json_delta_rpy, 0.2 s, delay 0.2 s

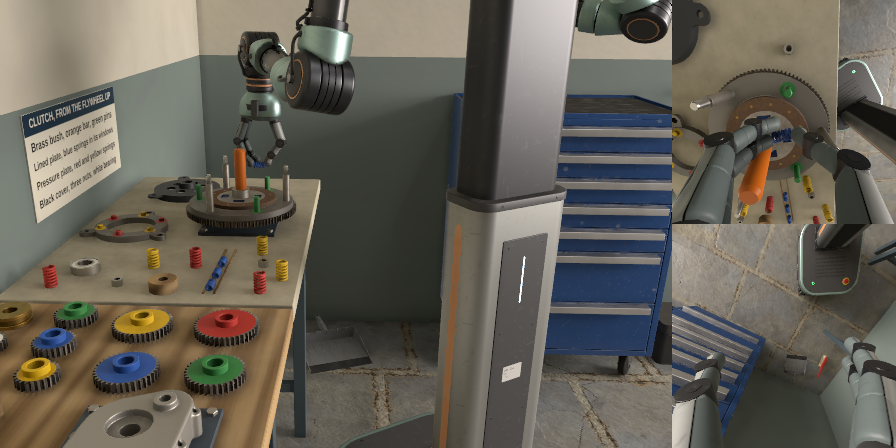R 302 -340 227, 0 0 -100, 0 100 0, 126, tips 0 -75 146, 12 74 147, -12 74 147. L 352 284 137, 2 2 -100, -65 -76 -3, 15, tips 0 16 145, 12 -12 145, -12 -19 146. Base. Camera -925 785 455, 83 -45 -32, -47 -88 1

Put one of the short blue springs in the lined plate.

{"right": {"position": {"x": -0.1, "y": 0.3, "z": 0.1}}, "left": {"position": {"x": 1.9, "y": 6.5, "z": -2.8}, "rotation": {"roll": -0.2, "pitch": 0.0, "yaw": -1.0}, "grip": 0.00}}
